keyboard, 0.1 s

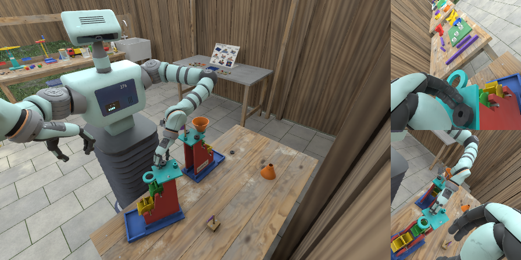R -304 306 332, -8 100 4, 75 3 66, 34, tips 13 16 104, 20 63 105, 6 62 105. L -151 562 544, -2 100 -2, 50 3 87, 40, tips 13 -13 105, 20 -65 106, 6 -66 105. Base. Camera 867, -2 59 81, 100 3 0

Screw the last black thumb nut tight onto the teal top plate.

L> a1 r5 x1
